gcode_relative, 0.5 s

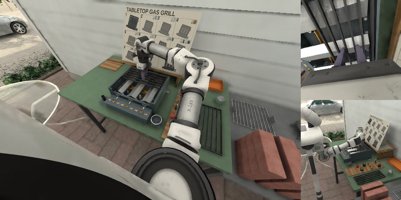R 770 312 977, 0 0 -100, 100 -1 0, 30. Base. Head 24 50. Camera 241 31 1426, 59 26 -77, 41 -91 0

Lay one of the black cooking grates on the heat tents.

G91 G1 X3.0 Y0.2 Z-2.2 A0.0 B0.0 C-0.3 S44.9
